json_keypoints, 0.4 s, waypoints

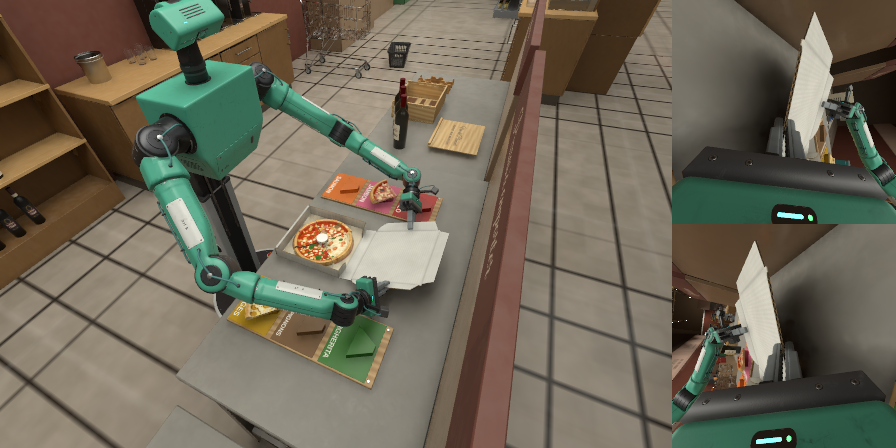R 762 -151 83, 31 86 -41, 34 -50 -79, 5. L 762 140 81, 29 -86 -42, -34 -50 79, 5. Base. Camera 916 -741 984, -34 62 -71, 90 43 -5
{"right": {"points": [724.6, -254.2, 132.3, 757.6, -145.1, 92.9, 766.2, -157.7, 72.9]}, "left": {"points": [727.0, 242.9, 130.9, 757.7, 133.4, 90.7, 766.2, 145.9, 70.9]}, "base": [0.0, 0.0, 0.000]}

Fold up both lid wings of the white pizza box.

{"right": {"points": [721.3, -238.8, 145.7, 763.1, -143.0, 85.3, 769.5, -160.2, 67.8]}, "left": {"points": [724.1, 227.1, 144.8, 763.2, 130.8, 83.6, 770.0, 148.1, 66.0]}}
